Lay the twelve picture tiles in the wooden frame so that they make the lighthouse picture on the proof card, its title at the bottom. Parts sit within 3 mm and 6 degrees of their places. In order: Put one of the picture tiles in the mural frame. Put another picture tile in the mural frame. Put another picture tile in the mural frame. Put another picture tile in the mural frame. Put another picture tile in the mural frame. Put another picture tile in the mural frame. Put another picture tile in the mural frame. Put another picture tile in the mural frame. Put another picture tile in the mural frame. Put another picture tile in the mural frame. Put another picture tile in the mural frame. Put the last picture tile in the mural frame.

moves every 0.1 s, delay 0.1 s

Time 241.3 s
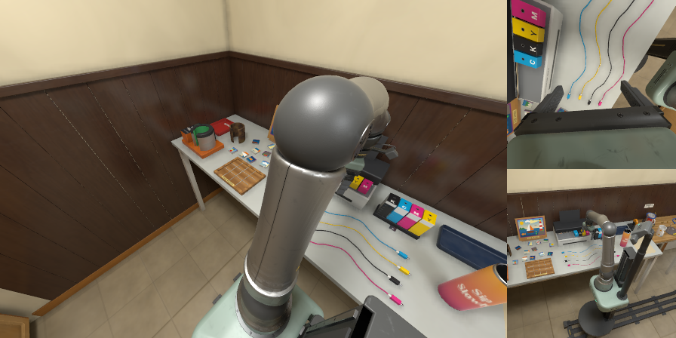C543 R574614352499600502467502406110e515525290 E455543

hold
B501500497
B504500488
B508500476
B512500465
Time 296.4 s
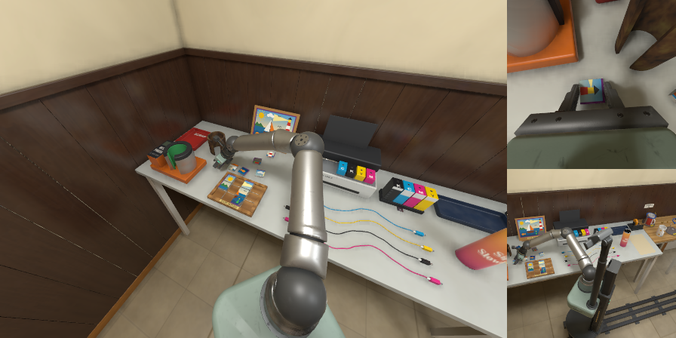C545 R445668423450582529550500586047e540585354 E479545

R519472484500499500500
R531471474e536475478
R540476467500498500500
R544485463
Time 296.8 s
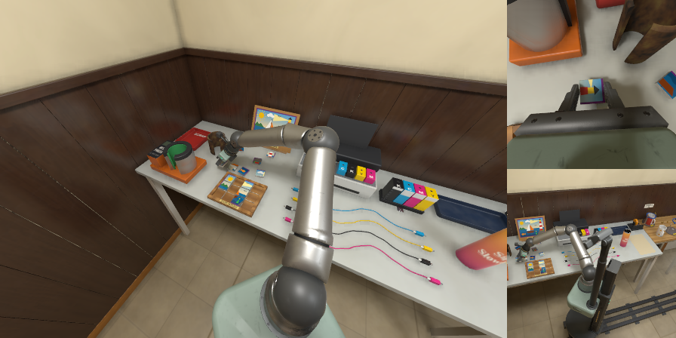C545 R454657417450582529550499587047e549575347 E479545

R546492461499498500500
R547496460499497500500
R547500460e545493464
R546503460500498500500
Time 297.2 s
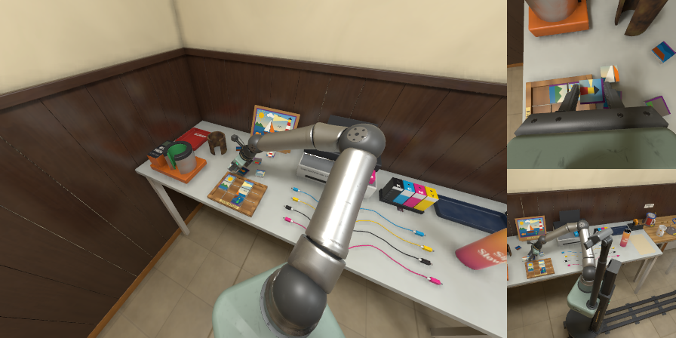C545 R474653400449582528547499588047e567566332 E479545

R544507462500497501500
R541511465
R532515473499498500500
R521516481
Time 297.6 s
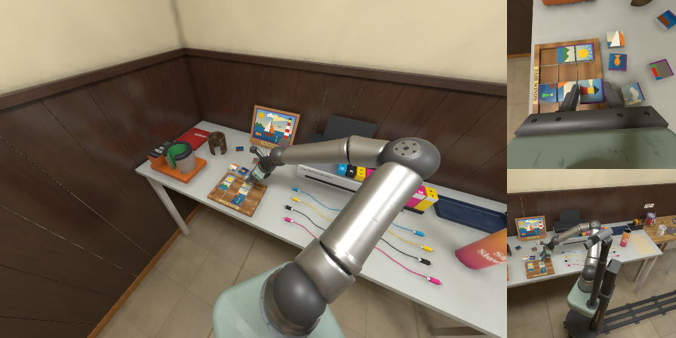C545 R491655385448581527545499589047e585565316 E479545

R511512491
R505507497
hold
hold
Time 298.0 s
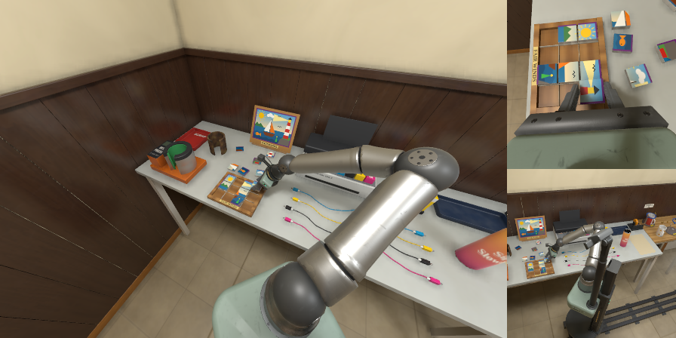C545 R499660378448581525544500590047e589567312 E479545

hold
R500502500
R500505500
R500506500
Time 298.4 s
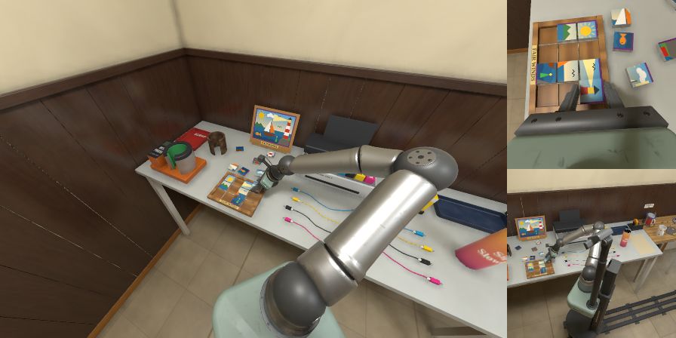C545 R500661378448582525543500590047e589567312 E479545

R500507500
R500507499
R500506499
R500504500
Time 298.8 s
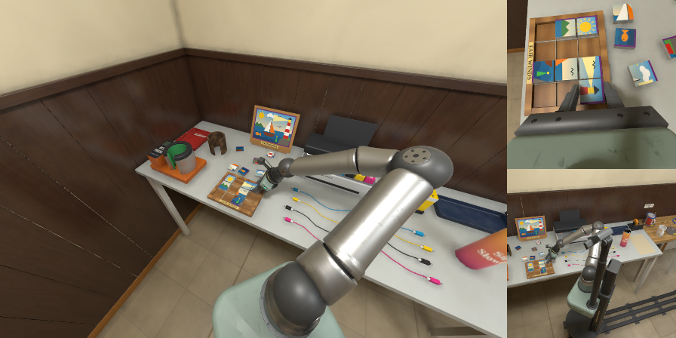C545 R500665378448582525543500590047e588568314 E479545

R500502501
R500501500
hold
hold
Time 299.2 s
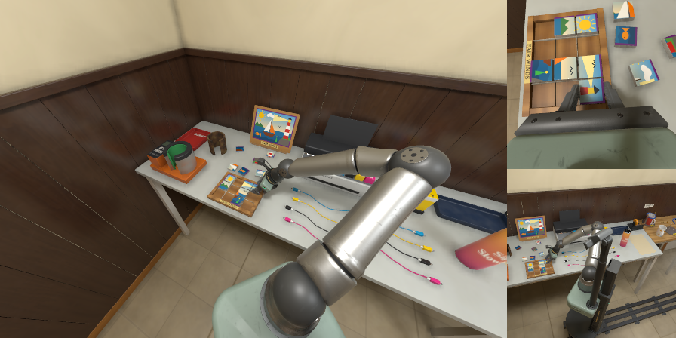C545 R500666378448582525543500590047e588568314 E479545

hold
R500500500500500500516
hold
hold
hold
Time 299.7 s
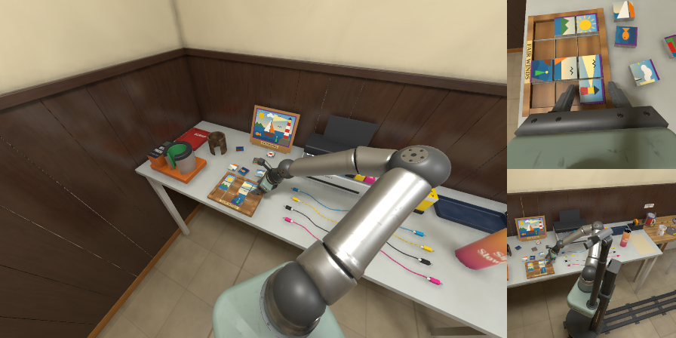C545 R500666378448582525543500590063e588568314 E479545

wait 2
R501490505500503500500
R504480513500507500500e496488492
R510476529500517500500e482474495
R515478545500527500500e462461501
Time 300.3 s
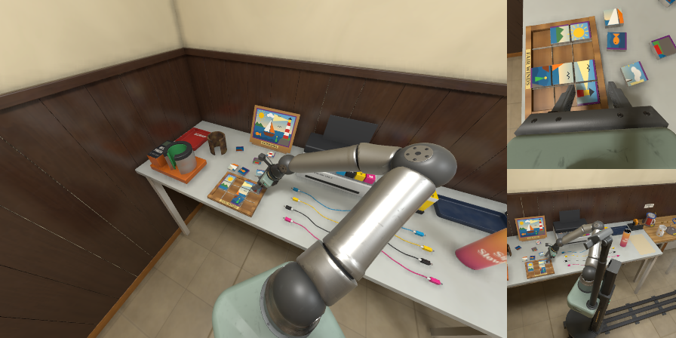C545 R500661381449582528548500588063e587565313 E479545

R517484554500532500500e443456509
R520489556500534500500
R520493555500533499500
R519496553500531499500e433483521
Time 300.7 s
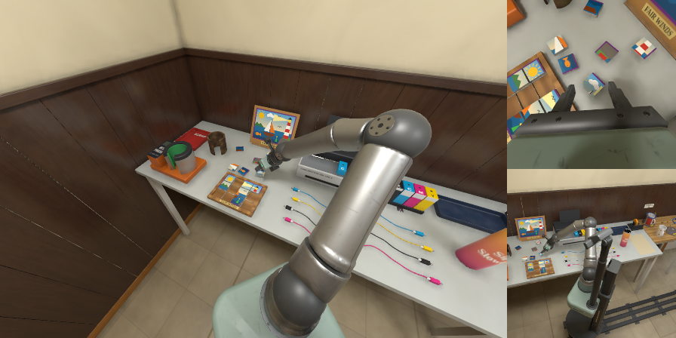C545 R509654406470582549586501552063e565549316 E479545

R519498551501531500500e439495523
R519501550501531500500e443503525
R519503550500531499500e448513528
R520507551500531499500e456523532
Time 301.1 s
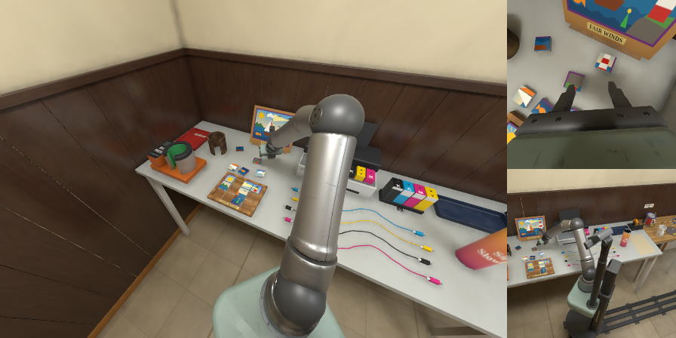C545 R517654428495582557600501508063e539546326 E479545

R517512545500528499500
R513515534500522499500
R509514521500514499500
R505510510500507499500
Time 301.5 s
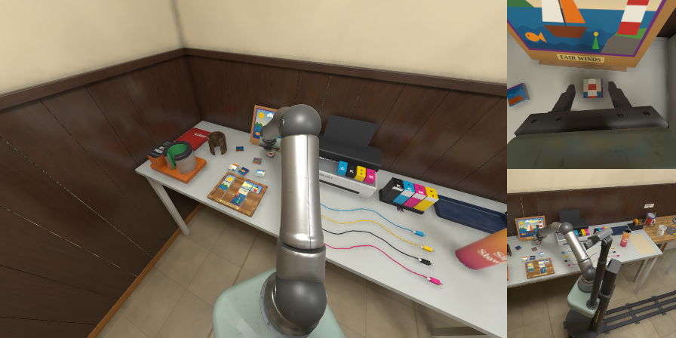C545 R523658446516582555596501471063e525557339 E479545

R502506503
hold
hold
hold
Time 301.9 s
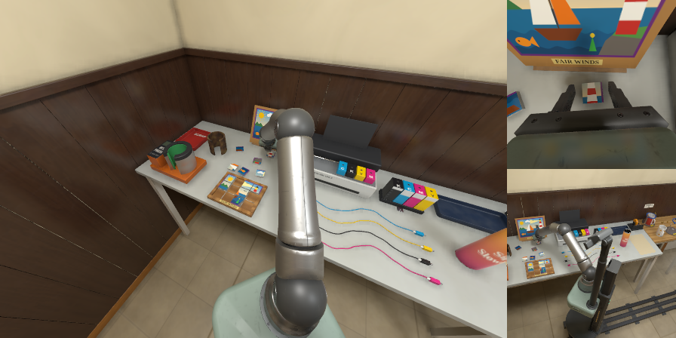C545 R524660447519582554594500467063e523560342 E479545

R500504500
R500508500
R500511500
R499511499
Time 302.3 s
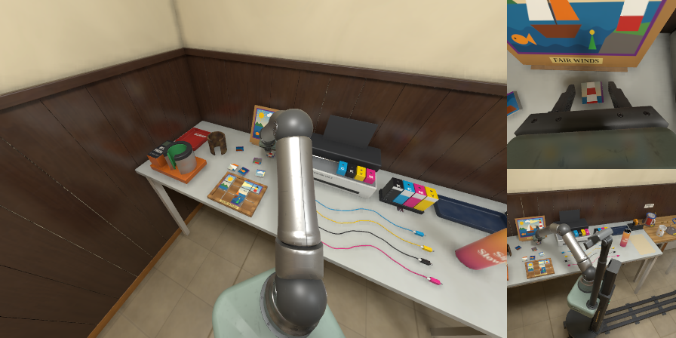C545 R524662447519582554594500467063e522561343 E479545

R500511499
R501510500
R500508500
R499505500
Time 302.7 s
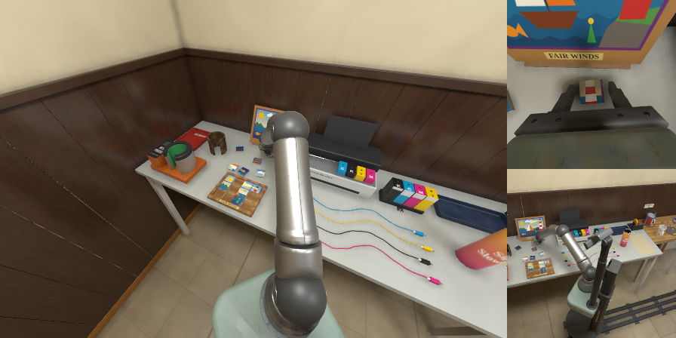C545 R524667447519582554594500467063e521563344 E479545

hold
hold
R500500500500500500475
hold
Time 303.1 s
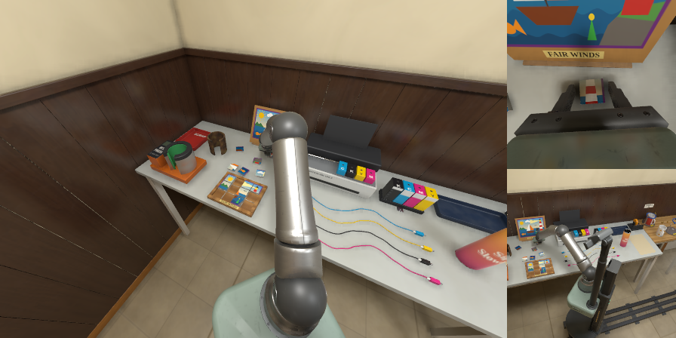C545 R524668447519582554594500467063e520564345 E479545

hold
hold
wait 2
R499490496
R497479490
